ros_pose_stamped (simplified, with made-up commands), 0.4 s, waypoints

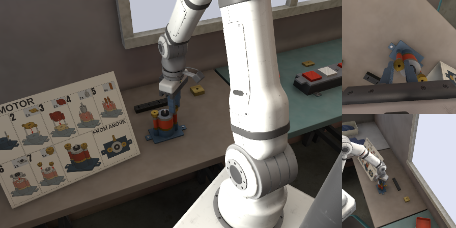R 424 -164 112, 0 0 -100, -22 98 0, 24. Camera -44 389 698, 50 -57 -65, -77 -64 -3
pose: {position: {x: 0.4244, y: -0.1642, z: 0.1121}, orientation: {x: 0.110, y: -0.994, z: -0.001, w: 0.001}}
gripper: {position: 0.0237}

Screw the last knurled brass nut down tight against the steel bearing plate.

pose: {position: {x: 0.4240, y: -0.1642, z: 0.1128}, orientation: {x: 0.111, y: -0.994, z: -0.001, w: 0.001}}
gripper: {position: 0.0390}
